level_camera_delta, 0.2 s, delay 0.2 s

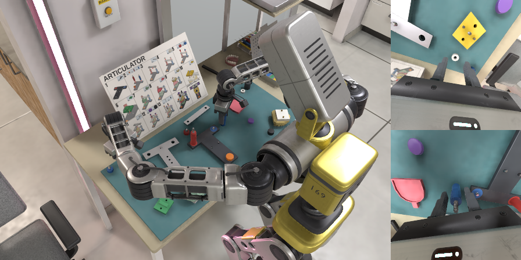R 110 1086 968, 0 100 0, -39 0 -92, 40. L -268 1081 760, 1 100 0, -64 0 -77, 38. Base. Camera 1138, 0 77 64, 100 1 0

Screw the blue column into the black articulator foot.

R500500500500500500460 L500500500 B500500500
